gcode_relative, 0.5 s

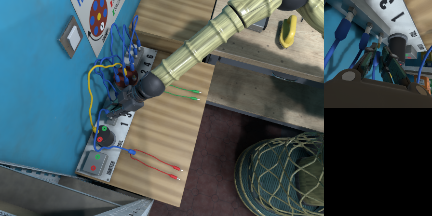R 1048 -56 119, 67 28 -69, -38 93 1, 16. Camera 827 220 953, 4 -36 -93, -99 -15 2

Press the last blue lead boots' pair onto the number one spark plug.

G91 G1 X-0.1 Y-0.6 Z0.0 A0.0 B0.0 C0.0 S0.0
